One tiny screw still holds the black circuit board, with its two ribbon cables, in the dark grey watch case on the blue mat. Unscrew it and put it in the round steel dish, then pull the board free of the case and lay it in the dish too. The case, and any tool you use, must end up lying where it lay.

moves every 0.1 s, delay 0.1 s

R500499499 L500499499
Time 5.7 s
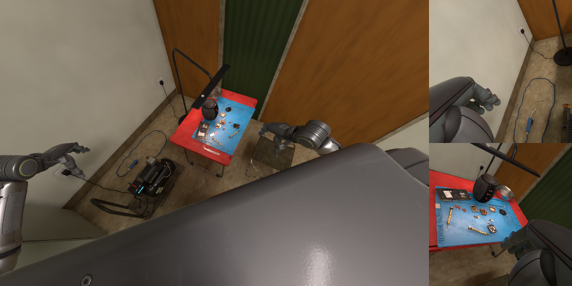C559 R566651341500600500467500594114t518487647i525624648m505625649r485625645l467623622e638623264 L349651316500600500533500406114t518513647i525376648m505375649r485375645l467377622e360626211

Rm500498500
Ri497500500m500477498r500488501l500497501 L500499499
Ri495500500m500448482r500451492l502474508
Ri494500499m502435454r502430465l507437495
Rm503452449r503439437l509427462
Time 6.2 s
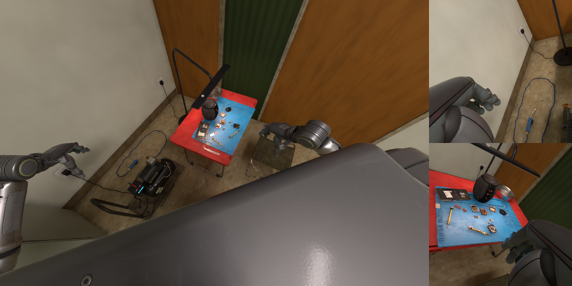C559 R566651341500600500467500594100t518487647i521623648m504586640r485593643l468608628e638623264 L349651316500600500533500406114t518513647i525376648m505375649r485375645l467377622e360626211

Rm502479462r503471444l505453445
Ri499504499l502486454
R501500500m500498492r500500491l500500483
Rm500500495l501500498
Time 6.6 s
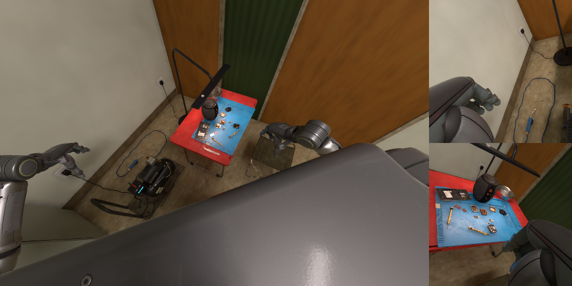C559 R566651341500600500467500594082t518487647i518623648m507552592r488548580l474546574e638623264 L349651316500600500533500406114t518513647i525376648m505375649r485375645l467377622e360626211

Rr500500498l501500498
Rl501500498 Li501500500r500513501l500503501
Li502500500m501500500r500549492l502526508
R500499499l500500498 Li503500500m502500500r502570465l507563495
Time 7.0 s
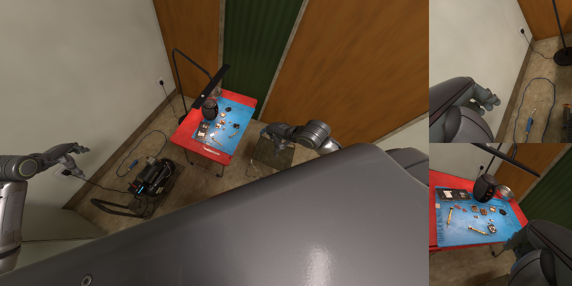C559 R566651341500600500467500594083t518487647i518624648m507552589r488548578l475546573e638623264 L349651316500600500533500406114t518513647i526376649m505376649r485392645l467384625e360626211

Lm503500500r503561437l509573462
Lm502500500r503530444l505547445
Ll502515454
Lr500500491l500500483
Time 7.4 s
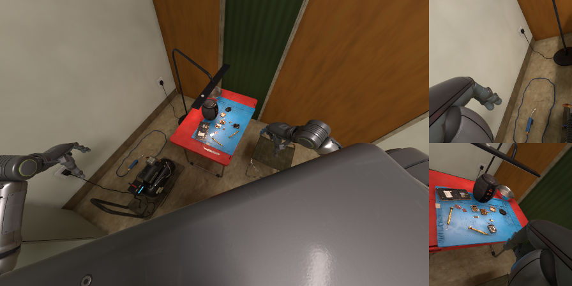C559 R566651341500600500467500594083t518487647i518624648m507552589r488548578l474546571e638623264 L349651316500600500533500406114t518513647i528376648m508376649r488453582l474454578e360626211

Ll501500498
Lr500499498l501500498
hold
Lr500500499
Ll500500498
Ll500499499
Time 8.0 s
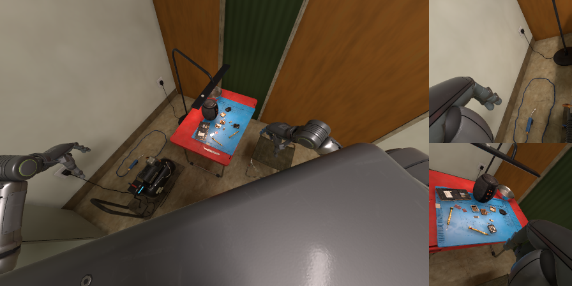C559 R566651341500600500467500594083t518487647i518624648m507552589r488548578l474546571e638623264 L349651316500600500533500406114t518513647i528376648m508376649r488452578l475454572e360626211

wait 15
R494503507500498500500t500504501i500495501
R487507515500497500500t500507501i500492501
R479512526500495500500t500510501i500489501
R473515532500493500500t500511500i500490500
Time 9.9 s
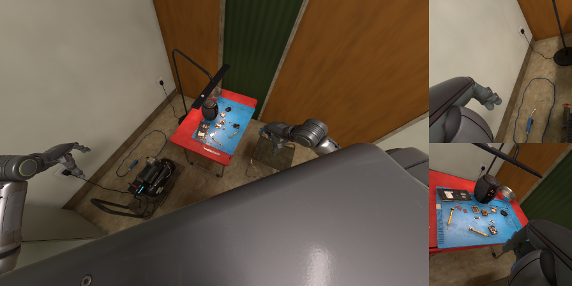C559 R564652344500600500465500594075t518492648i518617649m507552589r488548578l474546571e635625266 L349651316500600500533500406114t518513647i528376648m508376649r488452578l474453571e360626211

R470517536500492500500t500511500i500490500
R468517537501492500500t500511500i500490500
R468518538501492500500t500510499i500489496
R468518538501492500500t500510495i500489490
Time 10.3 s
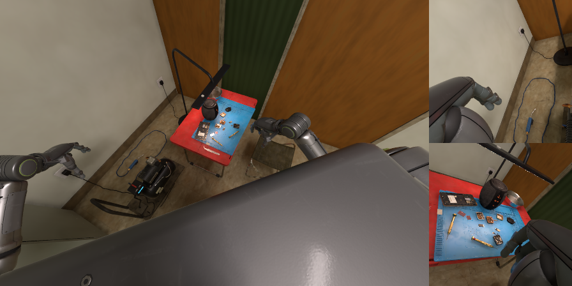C559 R554658356500600500457501590052t518508648i518602648m507552589r488548578l474546571e617638275 L349651316500600500533500406114t518513647i528376648m508376649r488452578l474453571e360626211

R468518538500492500500t500511487i500489485
R468518538500492501500t501511482i501491484
R468517538500492501500t501508485i501491490
R468517538501492501500t501508492i502491496
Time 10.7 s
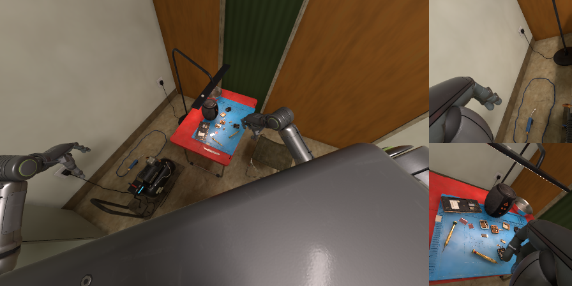C559 R544664368500600499449501586031t519522631i519588630m507552589r488548578l474546571e603644284 L349651316500600500533500406114t518513647i528376648m508376649r488452578l474453571e360626211

R468517538501492500500t501508497i502490499
R469519537501492500500t501510499i501493500
R472523534501492500500i500495500
R476529529501494500500i500496500
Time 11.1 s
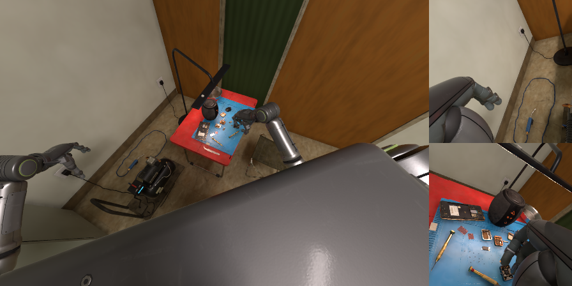C559 R535669378500600499442501582017t520531628i521579630m507552589r488548578l474546571e593646290 L350651315500600500533500406114t518513647i528376648m508376649r488452578l474453571e360626211

R484532520501496500500i500499500
R491534511t500502498i501493497m500500498r500500499l501501498
R497531504t500498500i500498500m501500500r500500501l501500500
R499526500t500501500r500500501
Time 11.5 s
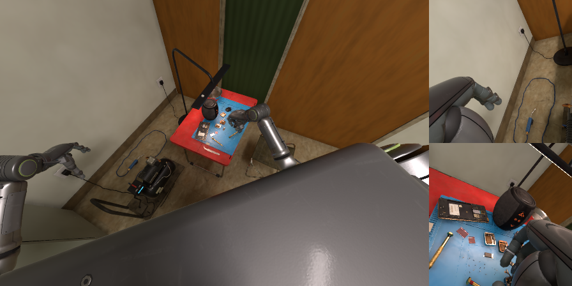C559 R530680385500600499438501579011t520534627i521574628m507552587r488548578l475547570e584648293 L350651315500600500533500406114t518513647i528376648m508376649r488452578l474453571e360626210

R501517499t500502500i500499500m500500501r500500501
Rt501512496i502490495m500500497r500500497l500501498
Rt500501500i500501500m499500500r500500499l500501500
R500500500t500500501r500500501
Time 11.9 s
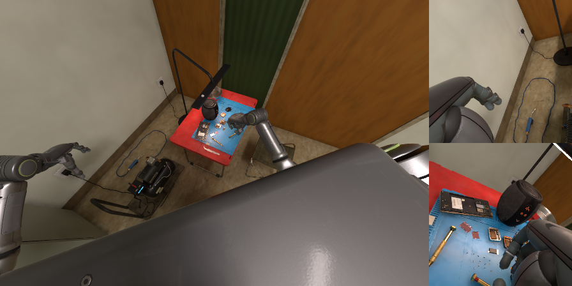C559 R530685385500600500439501579003t521540626i522569627m508552587r488548577l475547570e583648292 L350651315500600500533500406114t518513647i528376648m508376649r488452578l474453571e360626210

Rr500500502l500500501
Rm500500501r500500501
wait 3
R501498499
hold
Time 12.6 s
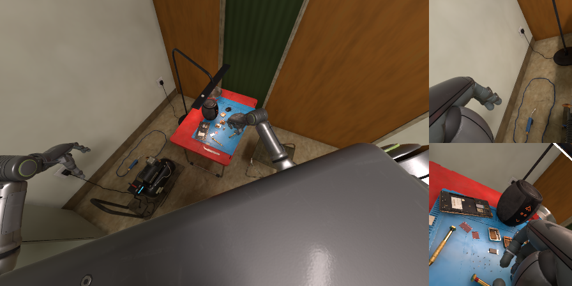C559 R530685385500600500439500579009t521537628i521575629m507552589r488548579l474547571e583648292 L350651315500600500533500406114t518513647i528376648m508376649r488452578l474453571e360626210

hold
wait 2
R500505500
R500511500500499500500
R500518499
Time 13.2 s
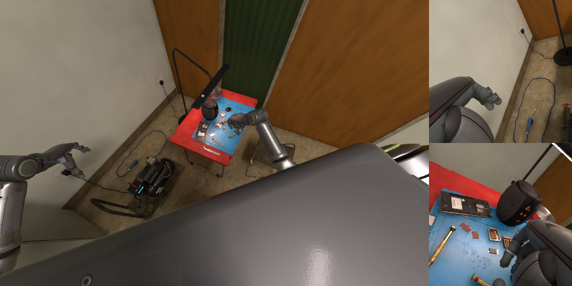C559 R530685385500600500439500579009t521537628i521575629m507552589r488548579l474547571e583648291 L350651315500600500533500406114t518513647i528376648m508376649r488452578l474453571e360626210

R500522499
R501523499
R501522499
R501519499
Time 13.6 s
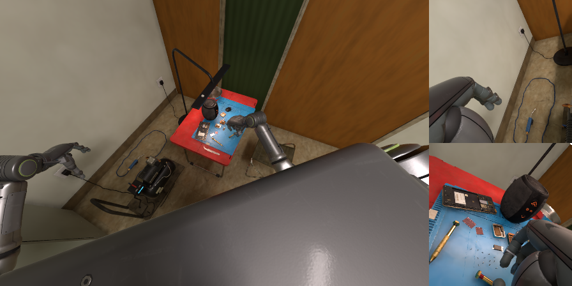C559 R530692385500600500438501578009t521537628i521575629m507552589r488548579l474547571e581649290 L350651315500600500533500406114t518513647i528376648m508376649r488452578l474453571e360626210

R501515499
hold
hold
hold
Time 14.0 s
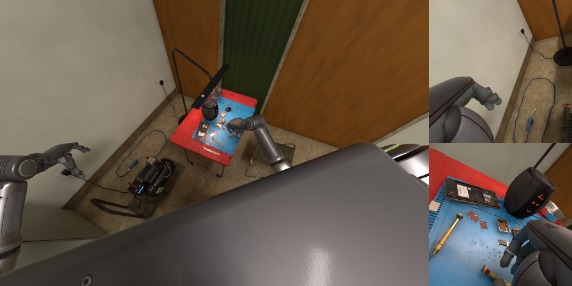C559 R530696384500600500438501578009t521537628i521575629m507552589r488548579l474547571e581650289 L350651315500600500533500406114t518513647i528376648m508376649r488452578l474453571e360626210

R500500500
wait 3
R500501499
R500503499
R501504499
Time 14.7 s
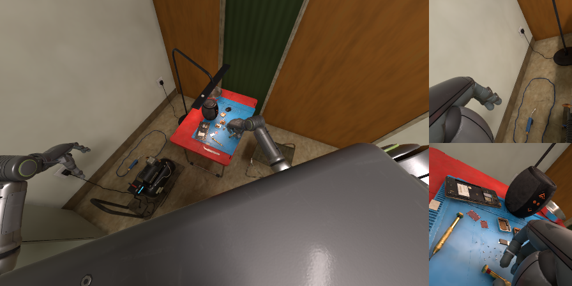C559 R530697385500600500438500578009t521537628i521575629m507552589r488548579l474547571e580650289 L350651315500600500533500406114t518513647i528376648m508376649r488452578l474453571e360626210

R501505500
R501505500
R500505500
R500505500
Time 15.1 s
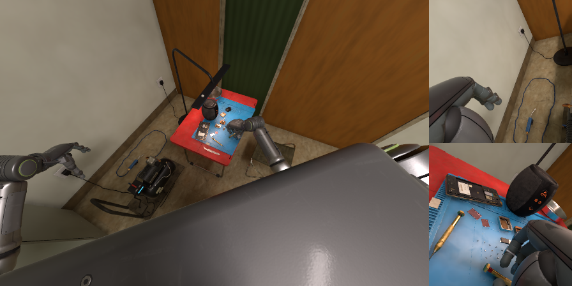C559 R530698385500600500438500578009t521537628i521575629m507552589r488548579l474547571e580650288 L350651315500600500533500406114t518513647i528376648m508376649r488452578l474453571e360626210

R500505499
R501505500
R501505499
hold
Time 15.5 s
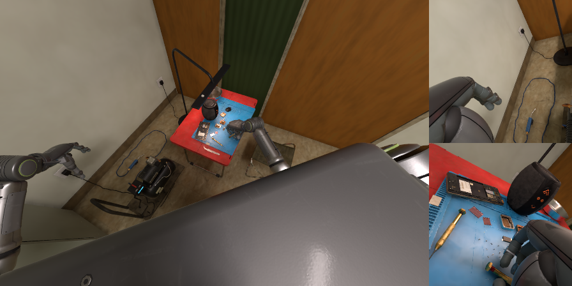C559 R530700385500600500438501578009t521537628i521575629m507552589r488548579l474547571e580650288 L350651315500600500533500406114t518513647i528376648m508376649r488452578l474453571e360626210

hold
hold
hold
Rt500504500i500497500
Rt500505500i500495500
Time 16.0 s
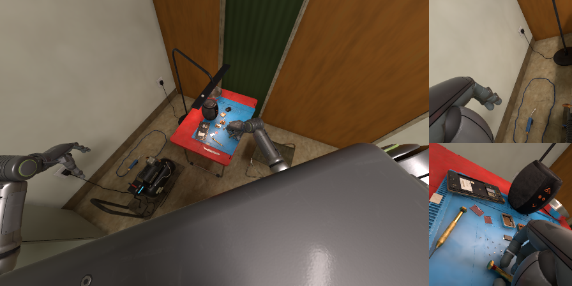C559 R530701384500600500438500578009t521537628i521575629m507552589r488548579l474547571e579650288 L350651315500600500533500406114t518513647i528376648m508376649r488452578l474453571e360626210

hold
Rt500503500i500495500
Ri501495500
Rt500502500i501495500
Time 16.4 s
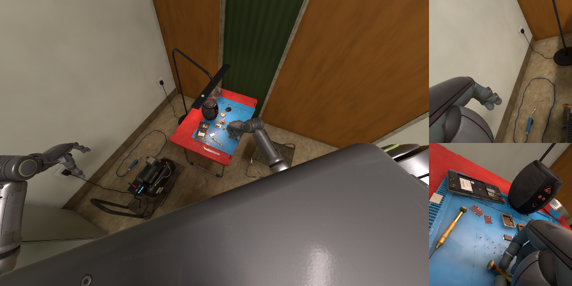C559 R530701384500600500438500578000t521543628i522569630m507552588r488548579l474547571e579650288 L350651315500600500533500406114t518513647i528376648m508376649r488452578l474453571e360626210

Rt500503500i501495500
Rt500503500i500495500
Rt500504500i500495500
R500500500t500501499i500498499
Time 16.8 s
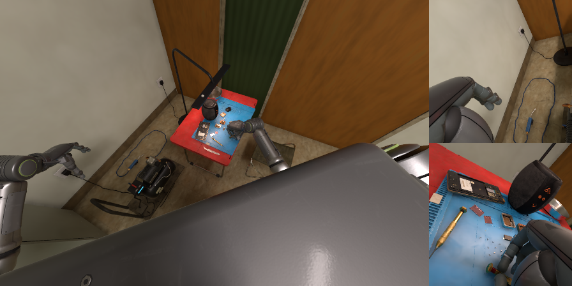C559 R530701384500600500438500578000t521544628i522565631m507552588r488548579l474547571e579650288 L350651315500600500533500406114t518513647i528376648m508376649r488452578l474453571e360626210

R500501500t501504497i501496496m500500497r500500497l501500498
Rt501506496i501494495m500500496r500500496l501500497 L501499500
R501501500
R501501500t501507497i501493497m500500496r500500496l501500497
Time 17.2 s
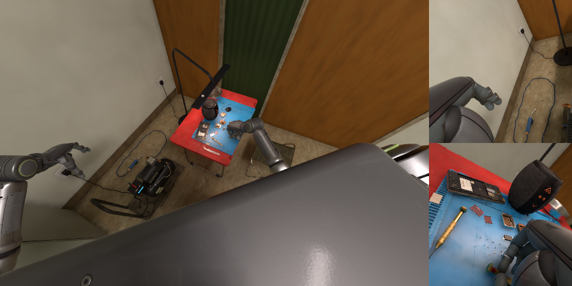C559 R530701385500600500438500578000t521545627i522564629m507552585r488548576l475547569e579650288 L350651315500600500533500406114t518513647i528376648m508376649r488452578l474453571e360626210

Rm500500496l501501497
Rm500500496r500500497
Rm500500496r500501497l500500497
R501502499
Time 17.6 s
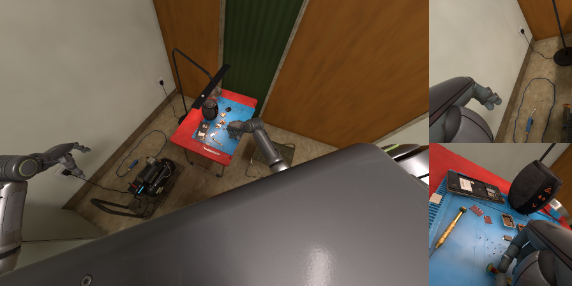C559 R530701385500600500438500578000t521545627i522564629m508552580r488548572l475548565e579650288 L350651316500600500533500406114t518513647i528376648m508376649r488452578l474453571e360626211

Rm500500496r500501497l500500497
hold
R501501499m500501497r500501497l500501498
hold
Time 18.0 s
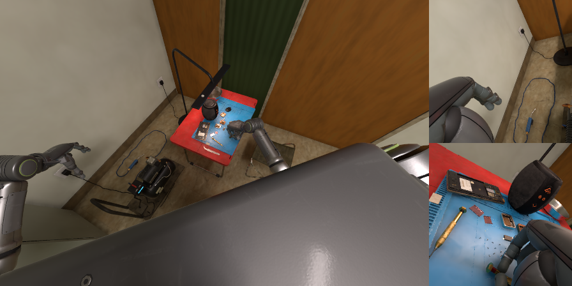C559 R530701385500600500438500578000t521545627i522564629m508552576r489549569l475548562e579650288 L350651316500600500533500406114t518513647i528376648m508376649r488452578l474453571e360626211

hold
R501502499m500501499r499502499l500501499
hold
hold
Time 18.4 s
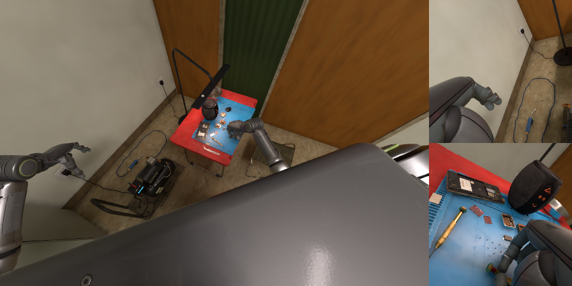C559 R530701385500600500438500578000t521545627i522564629m508554575r488551567l474549561e579650288 L350651316500600500533500406114t518513647i528376648m508376649r488452578l474453571e360626211

hold
hold
hold
hold
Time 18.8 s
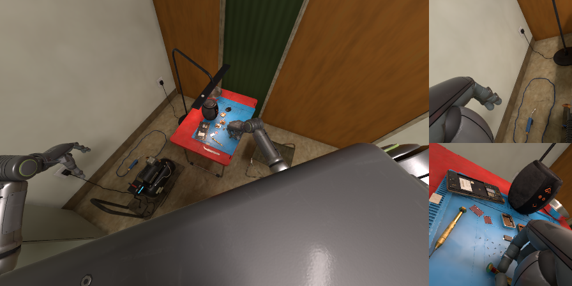C559 R530701385500600500438500578000t521545627i522564629m508554575r488551567l474549561e579650288 L350651316500600500533500406114t518513647i528376648m508376649r488452578l474453571e360626211

hold
hold
R502484499 L507499503501499497500t500497501i500506501m500503500
R502466499 L515499507502497494500t500494501i500509501m500507500
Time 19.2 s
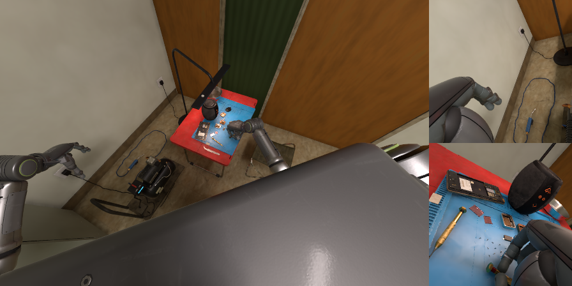C559 R530701385500600500438500578000t521545627i522564630m508554575r488551567l474549561e579650288 L350651316500600500533500406114t518513647i528376649m508376649r488452578l474453571e360626211

R501444499 L523499511504495490500t500491501i500511500m500510500
R500431500500499501500 L529498514505494487500t500489500i500510500m500511500
R500425499 L533498516506494485500t500489500i500510500m500511500
R501422500 L534498517506493484500t500489500i500510500m500511500
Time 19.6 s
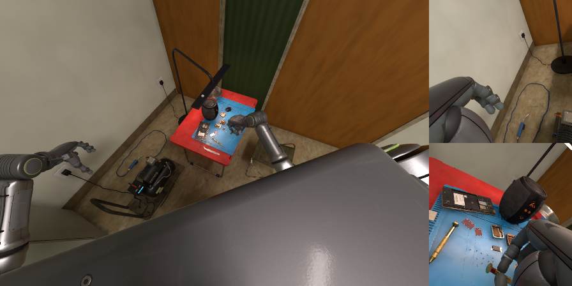C559 R530686385500600500438500578000t521545627i522564630m508554575r488551567l474549561e582649290 L357651319510599504538500407095t518502648i528390649m508387649r488452578l474453571e362628212

R500421500 L535497517505493484500t500489500i500511500m500511500
R501421500 L535496517505493483500t500489500i500511500m500511500
R501421499 L535495516504494483500t500489500i500511500m500511500
R500421499 L535495516504494483500t500490500i500511500m500511500
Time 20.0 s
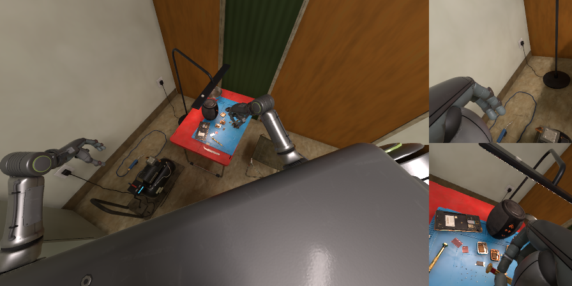C559 R530659385500600500438500578000t521545627i522564630m508554575r488551567l474549561e589642302 L369650325529595511545497411065t518487648i528405649m507403649r488452578l474453571e368633217

R495423498498501502500 L534494516504494483500t500490500i500511500m500511500
R489430497496503505500 L534493516504493483500t500491500i500511500m500511500
R478448495493506510500 L534492515504493483500t500490500m500511500
R468468492490509514500 L534491515503494483500t500490500i500506500m500505500
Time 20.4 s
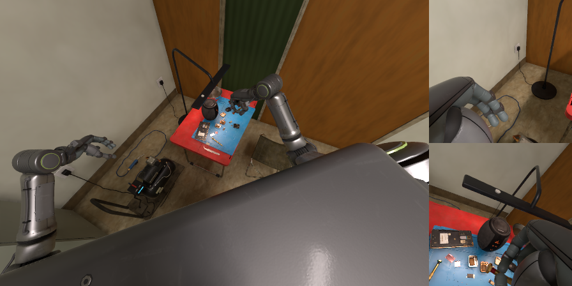C559 R527638384495600498440499580000t521545627i522564630m508554575r488551567l474549561e592634315 L380648331544588518550492414040t518475648i528418649m507416649r488452578l474453571e373637221

R460485490488511518500 L534490515503494483500t500491500i500504500m500505500
R456493489487512519500 L534489515503494483500t500496500m500504500
R456495489486512520500 L533488514502494483500t500500499m500501500
R455494489485511520500 L533488513502495482500t500493498i500504499m500504499r500500499l501500498
